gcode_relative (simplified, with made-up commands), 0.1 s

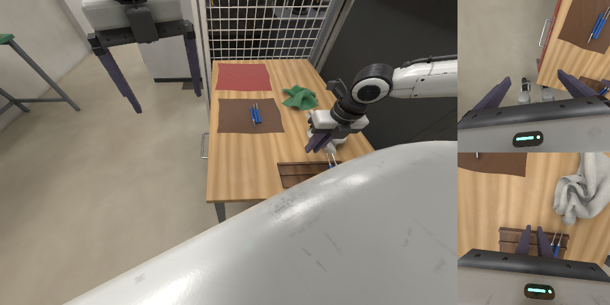R 300 -440 927, 9 -4 -99, -43 -90 0, 17. L 474 -40 1147, 0 0 -100, 0 -100 0, 128. Base. Head -26 54. Camera 135 -32 1360, 52 -25 -81, -44 -90 0

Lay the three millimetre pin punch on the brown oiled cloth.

T1 G91 G1 X-21.4 Y-4.0 Z1.2 A-0.6 B-0.5 C-0.3 S16.9
